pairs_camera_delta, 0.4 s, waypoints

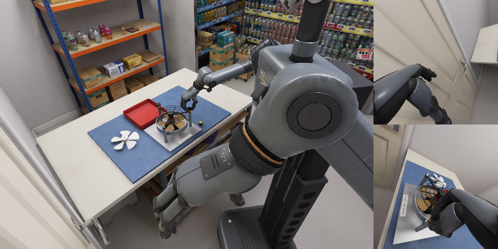R 16 -92 1314, 6 77 64, -98 17 -11, 14, tips 16 29 123, 24 58 124, 6 61 125, -14 43 56. L 25 128 358, 5 76 65, 99 -12 6, 96, tips 17 13 122, 29 -106 123, 6 -107 125, -18 -107 121. Base. Camera 946, -5 -76 -65

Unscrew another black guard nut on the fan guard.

R: position x=+2 y=+0 z=+1 rotation rx=-2.3 ry=-30.4 rz=-25.9 grip=-14 thumb thumb_x=+3 thumb_y=+28 thumb_z=-10 index index_x=-1 index_y=-14 index_z=-6 middle middle_x=+0 middle_y=-16 middle_z=-8 ring ring_x=+0 ring_y=+0 ring_z=+0 | L: position x=-1 y=+1 z=+0 | base forward=+0 left=+0 turn_left=+0.0
